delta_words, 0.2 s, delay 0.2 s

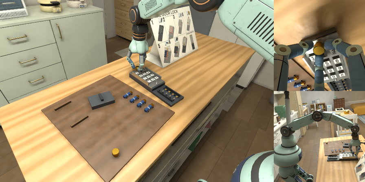R 22 413 710, 0 100 0, 98 0 -21, 26, tips 0 -21 147, 18 9 147, -18 10 146. Base. Camera 467, 3 63 78, 100 -4 0

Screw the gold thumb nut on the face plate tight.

R up 1 ccw 55 open 3t500500500i501502500m500500500 B500500500
